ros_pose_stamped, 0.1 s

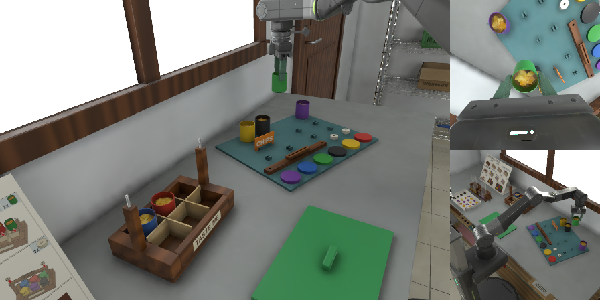R 749 -281 219, 1 0 -100, -64 77 -1, 55. Base. Camera 299 759 526, 50 -73 -48, -84 -54 -5
pose: {position: {x: 0.7487, y: -0.2806, z: 0.2190}, orientation: {x: -0.341, y: 0.940, z: -0.003, w: 0.002}}
gripper: {position: 0.0549}
base: {forward: 0.0000, left: 0.0000, turn_left: 0.000}

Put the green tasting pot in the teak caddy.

pose: {position: {x: 0.7649, y: -0.2250, z: 0.2506}, orientation: {x: -0.341, y: 0.940, z: -0.001, w: 0.002}}
gripper: {position: 0.0510}
base: {forward: 0.0000, left: 0.0001, turn_left: 0.000}
